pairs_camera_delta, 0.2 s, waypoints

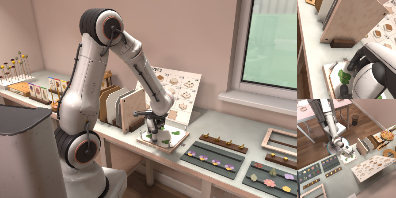R 16 191 1188, 1 91 42, -18 -41 89, 28, tips 23 32 154, 23 101 156, 9 62 103, -14 58 92, -30 56 83. Base. Camera 664, -2 -92 -39

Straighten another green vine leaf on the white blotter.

position x=+1 y=+0 z=+0 grip=-1 thumb thumb_x=+0 thumb_y=+1 thumb_z=+0 index index_x=+0 index_y=-1 index_z=+0 middle middle_x=+0 middle_y=+0 middle_z=+2 ring ring_x=+0 ring_y=-1 ring_z=+2 little little_x=+0 little_y=+1 little_z=+1 | base forward=+0 left=+0 turn_left=+0.0
